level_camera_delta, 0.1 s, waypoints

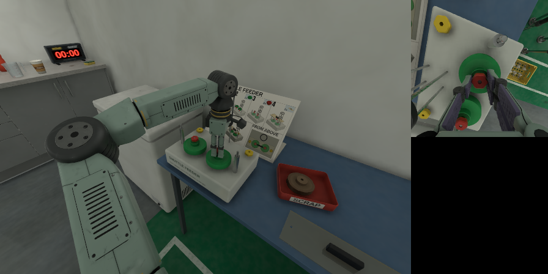R 50 406 472, 1 100 0, -31 0 -95, 30. Base. Camera 513, 0 59 80, 100 0 0

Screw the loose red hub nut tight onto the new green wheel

R500502498500589500490 B499500500
